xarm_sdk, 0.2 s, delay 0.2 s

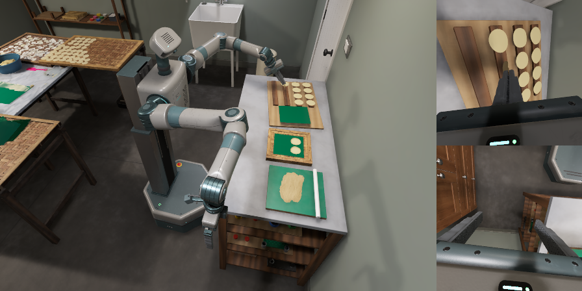R 496 -635 1050, 0 0 -100, 0 100 0, 128. L 654 601 946, 59 10 -80, 79 13 60, 2. Base. Camera 637 -1054 1971, -19 66 -72, 96 26 -1
right.set_servo_cartesian([495.5, -635.1, 1050.0, -179.9, -0.2, -180.0])
right.set_gripper_position(850)
left.set_servo_cartesian([654.0, 601.4, 946.4, 143.2, 0.0, 99.4])
left.set_gripper_position(12)
base.move(0.0, 0.0, 0.0)

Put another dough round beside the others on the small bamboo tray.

right.set_servo_cartesian([495.8, -635.5, 1049.6, -180.0, -0.1, -180.0])
left.set_servo_cartesian([670.1, 497.9, 970.6, 142.4, 0.1, 95.0])
left.set_gripper_position(25)
